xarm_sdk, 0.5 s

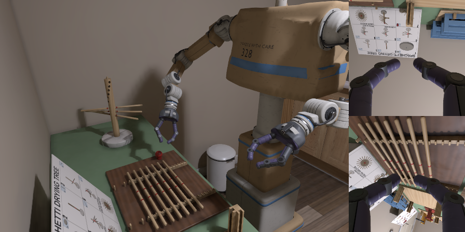R 421 -201 153, 47 47 -75, -88 33 -34, 18, tips 0 -17 146, 0 17 146. L 359 256 284, 89 -11 -44, 7 99 -11, 18, tips 0 17 146, 0 -17 146. Base. Camera 792 621 654, -42 -82 -39, -88 48 -5
right.set_servo_cartesian([421.4, -200.9, 152.8, -155.5, 34.5, -96.1])
right.set_gripper_position(123)
right.move_thumb(0.0, -17.4, 145.6)
right.move_index(0.0, 17.4, 146.2)
left.set_servo_cartesian([359.1, 255.7, 284.2, -166.1, 62.9, -171.8])
left.set_gripper_position(122)
left.move_thumb(0.0, 17.4, 145.6)
left.move_index(0.0, -17.3, 146.5)
base.move(0.0, 0.0, 0.0)

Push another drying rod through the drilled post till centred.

right.set_servo_cartesian([410.3, -126.4, 76.7, -145.8, 31.3, -72.8])
right.set_gripper_position(124)
right.move_thumb(0.0, -17.5, 145.6)
right.move_index(0.0, 16.9, 146.2)
left.set_servo_cartesian([359.1, 255.7, 284.1, -166.0, 63.0, -171.7])
left.set_gripper_position(125)
left.move_thumb(0.0, 17.7, 145.7)
left.move_index(0.0, -17.7, 146.2)
